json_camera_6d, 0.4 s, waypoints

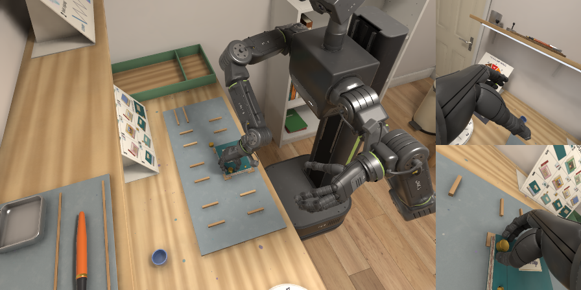R 49 90 1099, 7 64 77, -99 -7 14, 27, tips 12 20 105, 20 59 105, 6 59 106, -8 34 51, -18 34 46. L 185 78 619, -82 6 57, 39 -67 63, 81, tips 13 10 103, 18 -89 104, 3 -90 105, -11 -90 102, -24 -88 86. Base. Camera 946, -7 -64 -76
{"right": {"position": [0.049, 0.090, 1.099], "rotation": [-0.141, 0.766, -0.627, -0.988, -0.066, 0.141], "gripper": 0.027, "thumb": [0.012, 0.020, 0.105], "index": [0.020, 0.059, 0.105], "middle": [0.006, 0.059, 0.106], "ring": [-0.008, 0.034, 0.051], "little": [-0.018, 0.034, 0.046]}, "left": {"position": [0.185, 0.078, 0.619], "rotation": [-0.419, -0.740, -0.526, 0.391, -0.670, 0.631], "gripper": 0.081, "thumb": [0.013, 0.010, 0.103], "index": [0.018, -0.089, 0.104], "middle": [0.003, -0.090, 0.105], "ring": [-0.011, -0.090, 0.102], "little": [-0.024, -0.088, 0.086]}, "base": [0.000, 0.000, 0.000]}

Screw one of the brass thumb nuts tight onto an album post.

{"right": {"position": [0.049, 0.091, 1.100], "rotation": [0.228, 0.738, -0.636, -0.971, 0.217, -0.097], "gripper": 0.027, "thumb": [0.013, 0.020, 0.105], "index": [0.020, 0.059, 0.105], "middle": [0.006, 0.060, 0.106], "ring": [-0.008, 0.035, 0.055], "little": [-0.018, 0.032, 0.050]}, "left": {"position": [0.185, 0.078, 0.619], "rotation": [-0.418, -0.741, -0.525, 0.391, -0.669, 0.632], "gripper": 0.081, "thumb": [0.013, 0.010, 0.103], "index": [0.018, -0.089, 0.104], "middle": [0.003, -0.089, 0.105], "ring": [-0.011, -0.090, 0.102], "little": [-0.024, -0.088, 0.086]}, "base": [0.000, 0.000, 0.000]}
